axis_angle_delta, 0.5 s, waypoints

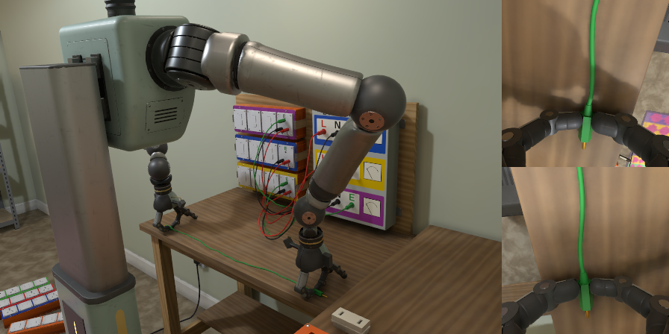R 309 -326 2, 7 1 -100, 100 -3 7, 8, tips 0 -14 129, 23 99 132, 0 11 130, -23 99 132. L 308 314 3, 8 1 -100, -99 -6 -8, 7, tips 0 14 128, 23 -100 132, 0 -10 130, -23 -101 131. Base. Camera -456 -908 626, 67 69 -28, 70 -71 -6

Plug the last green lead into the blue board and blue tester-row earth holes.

right position: 0.0 0.0 0.0; gripper: 0.0; thumb: 0.0 0.3 -0.1; index: 0.0 -0.2 0.2; middle: 0.0 -0.4 -0.2; ring: 0.0 -0.1 0.1
left position: 0.0 0.0 0.1; rotation: -0.12 -0.53 -0.84 0.2; gripper: 0.0; thumb: 0.0 -0.5 -0.2; index: 0.0 0.4 0.4; middle: 0.0 0.8 -0.4; ring: 0.0 0.2 0.2
base: 0.0 0.0 0.0
